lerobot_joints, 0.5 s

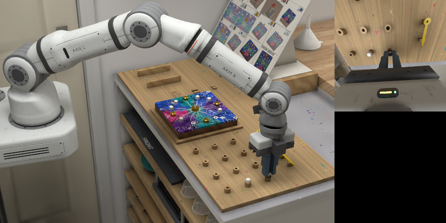R joints 32 60 61 0 59 48, 654 -373 48, -1 0 -100, 99 16 -1, 12. Torso joints 555. Base. Camera 115 -1494 952, 20 84 -51, 97 -24 -2
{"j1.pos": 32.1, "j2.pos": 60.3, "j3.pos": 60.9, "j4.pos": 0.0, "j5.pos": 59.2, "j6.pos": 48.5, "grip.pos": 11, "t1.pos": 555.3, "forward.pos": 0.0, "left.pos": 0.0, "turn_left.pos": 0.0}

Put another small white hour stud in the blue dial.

{"j1.pos": 26.5, "j2.pos": 49.0, "j3.pos": 76.7, "j4.pos": 0.0, "j5.pos": 54.7, "j6.pos": 54.1, "grip.pos": 0, "t1.pos": 555.3, "forward.pos": 0.1, "left.pos": 0.0, "turn_left.pos": 0.0}
